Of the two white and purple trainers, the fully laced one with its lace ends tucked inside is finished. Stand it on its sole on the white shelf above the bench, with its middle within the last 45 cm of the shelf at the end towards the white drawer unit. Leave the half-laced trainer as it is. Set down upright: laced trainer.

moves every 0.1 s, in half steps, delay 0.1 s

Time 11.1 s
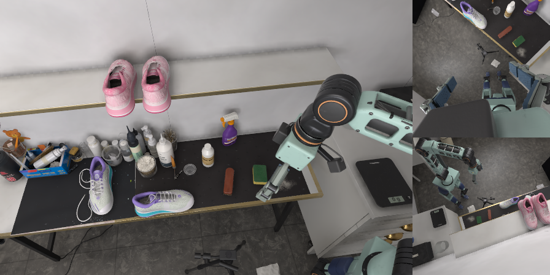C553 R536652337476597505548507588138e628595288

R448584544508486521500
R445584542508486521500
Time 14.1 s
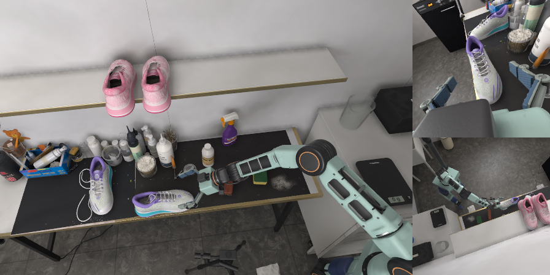C553 R466772384415553496495500600138e577669360

R460534494
R441550492
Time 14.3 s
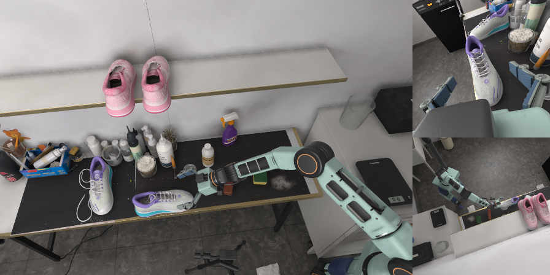C553 R463774384415553496495500600138e576671359

R431556494500500502500
R432554496
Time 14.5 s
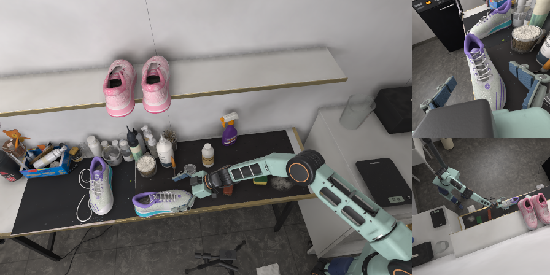C553 R456779383415553496495500600138e571678357

R438548497
R449538498
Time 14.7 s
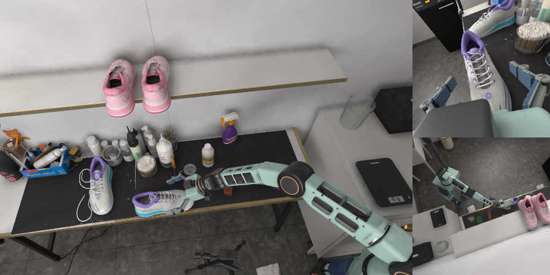C553 R449785383415553495495500600138e566689352

R459528498
R475514499
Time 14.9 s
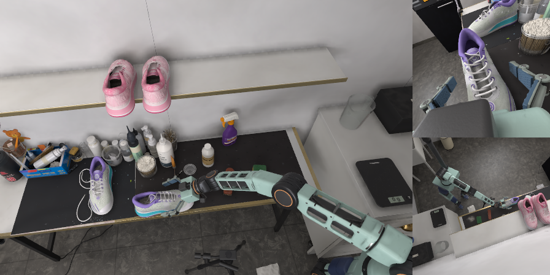C553 R444789382415553495494500600138e562698347

hold
hold
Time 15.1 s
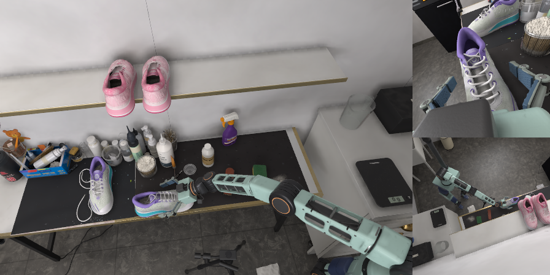C553 R441790382415553496495500600138e561704344

R498500502500500500460
R498500500500500500460
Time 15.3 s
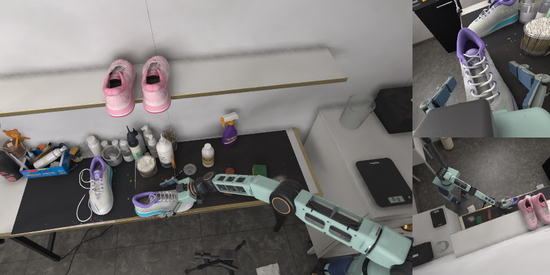C553 R441790382415552496495500600138e561704344

R500500500500500500460
R500500500500500500460
